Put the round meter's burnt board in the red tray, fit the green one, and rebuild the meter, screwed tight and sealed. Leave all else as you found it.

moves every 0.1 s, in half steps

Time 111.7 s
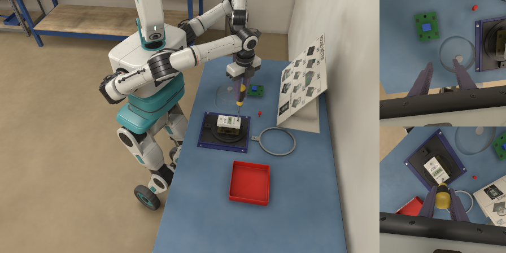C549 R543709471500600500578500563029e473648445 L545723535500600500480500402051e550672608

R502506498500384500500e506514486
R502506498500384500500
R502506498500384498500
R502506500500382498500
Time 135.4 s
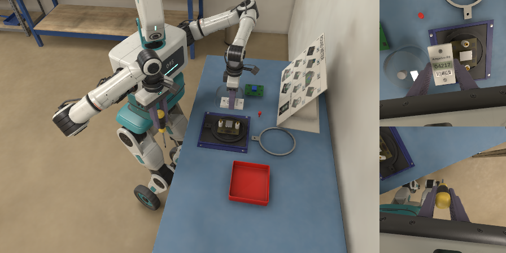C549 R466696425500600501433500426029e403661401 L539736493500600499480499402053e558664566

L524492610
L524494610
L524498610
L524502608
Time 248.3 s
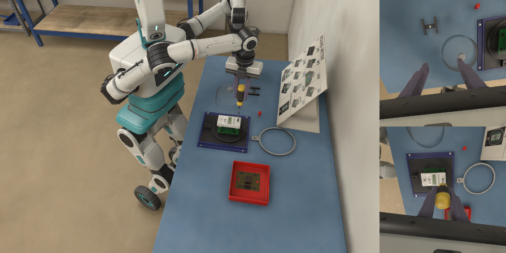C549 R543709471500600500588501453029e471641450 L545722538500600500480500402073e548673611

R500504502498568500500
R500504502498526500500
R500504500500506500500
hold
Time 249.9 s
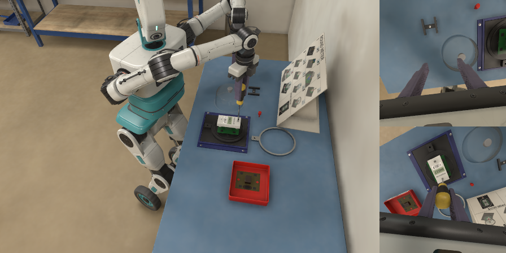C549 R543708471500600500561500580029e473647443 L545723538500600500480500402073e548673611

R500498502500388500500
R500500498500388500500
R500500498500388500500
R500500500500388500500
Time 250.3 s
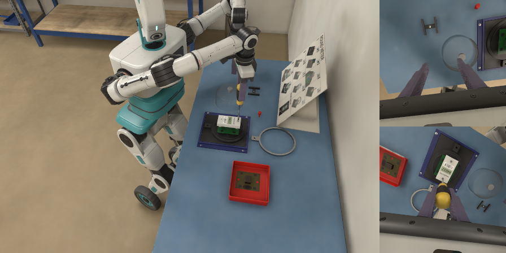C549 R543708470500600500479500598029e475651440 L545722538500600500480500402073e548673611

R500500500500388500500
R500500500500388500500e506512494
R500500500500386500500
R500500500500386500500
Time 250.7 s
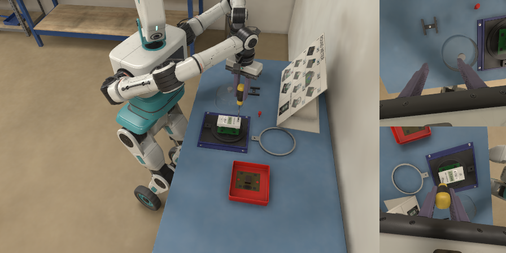C549 R543708470500600500412500548029e477654438 L545722538500600500480500402073e548673611

R500500500500388500500
R502500500500388500500
R500500500498388500500
R500500500498388500500
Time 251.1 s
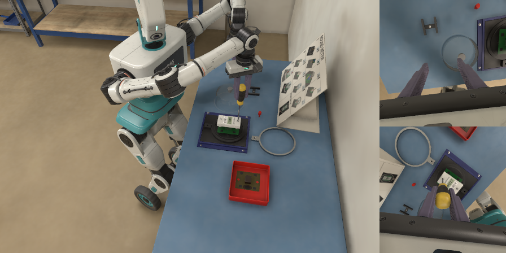C549 R543708470500600500407500464029e478658437 L545722538500600500480500402073e548673611

R500502500500396500500e504508498
R502508502500436500500
R500512500500486500500
R500510500500544500500
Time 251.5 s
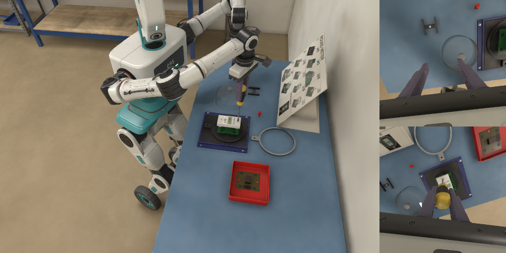C549 R543709470500600500434500425029e479660436 L545722538500600500480500402073e548673611

R500506500500592500500
R500506500500612500500
R500506500500614500500
R500506500502616500500
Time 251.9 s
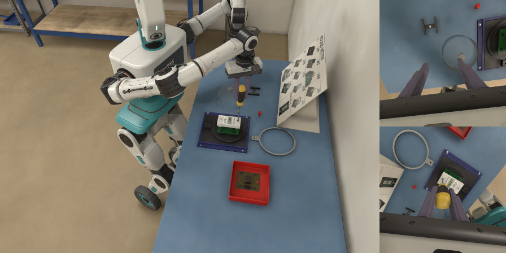C549 R543709470500600500400500492029e478658437 L545722538500600500480500402073e548673611

R500506500502616500500e492482504
R500506502500616500500
R500506502500616500500
R500506502500616500500
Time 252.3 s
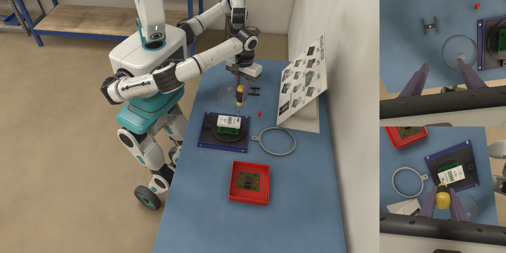C549 R543709470500600500430500571029e476654438 L545722538500600500480500402073e548673611

R500506502502616500500
R500506502500616500500
R500506502500616500500e490478512
R502506502500616500500
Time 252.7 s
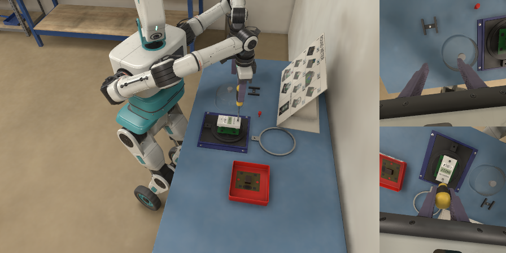C549 R543709470500600500510500600029e475650440 L545722538500600500480500402073e548673611

R502506502500616500500
R502504502500616500500
R502504502500616498500
R502504502500616498500
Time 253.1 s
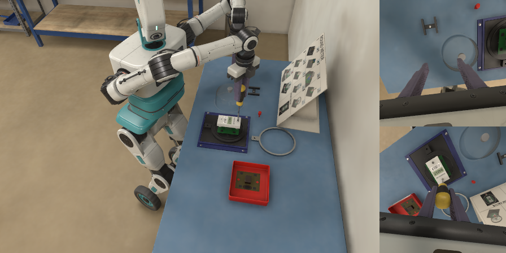C549 R543709471500600500583500556029e473646443 L545722538500600500480500402073e548673611

R502504502500616500500e490478522
R502504502500616500500
R502504502500616500500
R502504500500616500500
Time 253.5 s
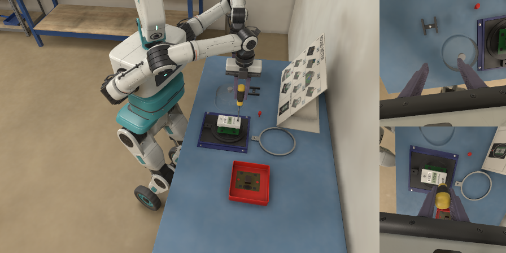C549 R543709471500600500596500473029e472642448 L545722538500600500480500402073e548673611

R502504500500608500500
R502504500500568500500
hold
R500504500500506500500
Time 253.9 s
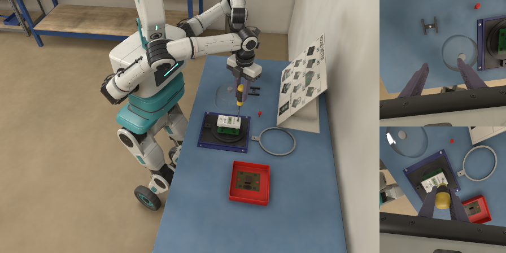C549 R543709471500600500570500429029e471640451 L545722538500600500480500402073e548673611

hold
hold
R500502500500488500500
R500500502500478500500
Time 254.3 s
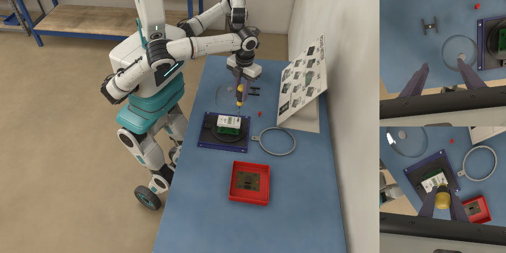C549 R543709471500600500572500431029e471640451 L545722538500600500480500402073e548673611

R500494502500484500500
R500490500
hold
R500496500500492500500
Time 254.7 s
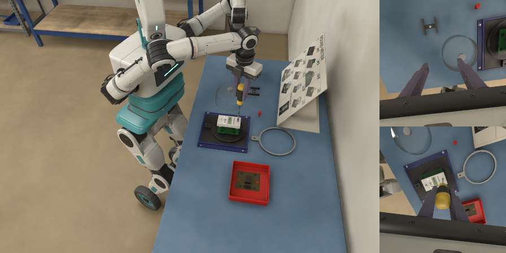C549 R543708471500600500577500436029e471640451 L545722538500600500480500402073e548673611

R500498500500452500500
R500500500500410500500e504510486
R500502500500392500500
R500500500500390498500
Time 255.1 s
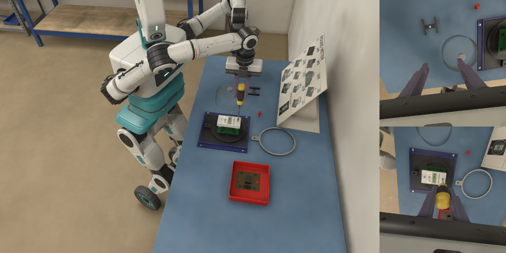C549 R543708471500600500599500488029e472642448 L545722538500600500480500402073e548673611

R498498498500390498500
R498500498500390500500
R500500500500388500500
R500500500500388500500
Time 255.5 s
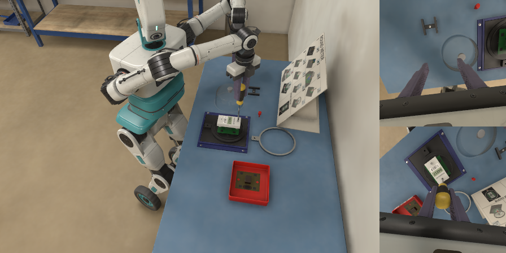C549 R543708471500600500574500567029e473646443 L545722538500600500480500402073e548673611

R498500500498390500500e506514490
R500500500500390500500
R500500498500388500500
R502500498500388500500
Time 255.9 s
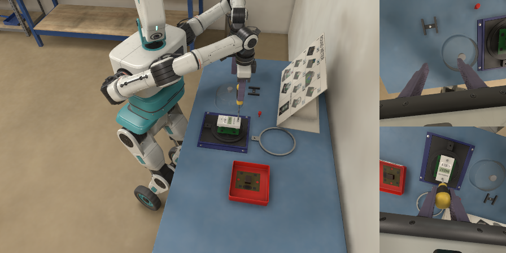C549 R543708471500600500499500600029e475650440 L545722538500600500480500402073e548673611

R500500500500388500500
R500500500500388500500e506512494
R500500498500388500500
R502498500500390500500
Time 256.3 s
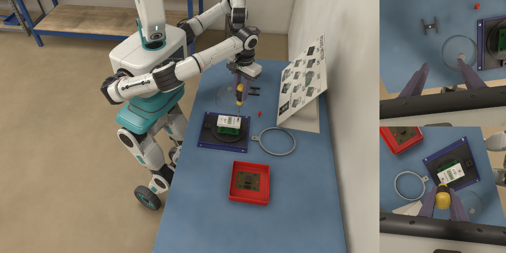C549 R543708470500600500423500564029e476654438 L545722538500600500480500402073e548673611

R502500500500390500500
R502500500500388500500
R500500500500388500500
R500500500500388500500
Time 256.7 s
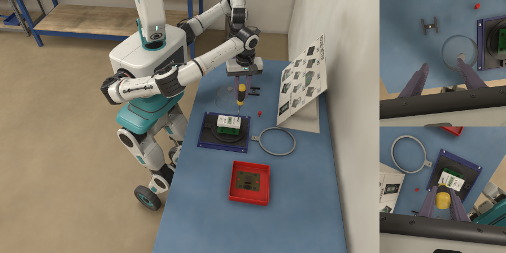C549 R543708470500600500401500485029e478658437 L545722538500600500480500402073e548673611

R500500502500388500500e504508500
R500502502498396500500
R500508502498436500500
R500514500
